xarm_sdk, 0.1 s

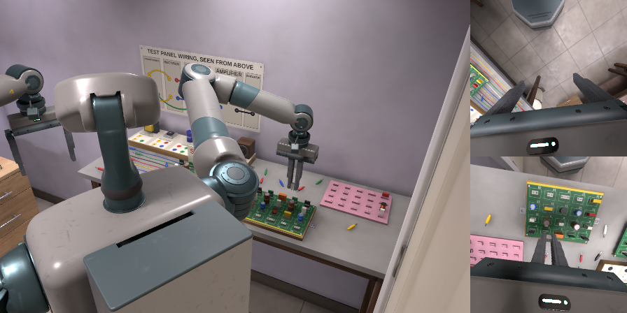R 251 -647 108, 1 -1 -100, 89 45 0, 13. L 623 28 254, 0 0 -100, 0 100 0, 128. Base. Camera -440 150 837, 68 -53 -51, -61 -80 2
right.set_servo_cartesian([250.7, -647.0, 107.6, 179.8, 0.8, 116.6])
right.set_gripper_position(84)
left.set_servo_cartesian([623.4, 28.2, 253.8, 179.9, -0.2, 180.0])
left.set_gripper_position(850)
base.move(0.0, 0.0, 0.0)

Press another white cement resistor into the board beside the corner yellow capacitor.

right.set_servo_cartesian([263.3, -573.6, 106.4, 179.7, 0.2, 116.7])
right.set_gripper_position(0)
left.set_servo_cartesian([623.4, 28.1, 253.8, 179.9, -0.2, 180.0])
